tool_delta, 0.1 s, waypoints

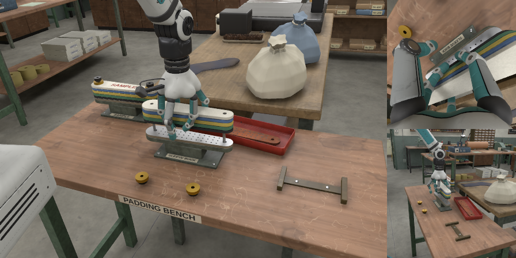R -56 417 702, -1 100 -1, 40 1 92, 105, tips 0 -55 147, 25 -9 151, 37 52 149, -37 51 149, -11 -6 148. Base. Camera 1333, -3 53 85, 100 6 0

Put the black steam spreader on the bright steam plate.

R501501501500500500486t500500500i499504499m498494500r503494500l502505499 B499500500
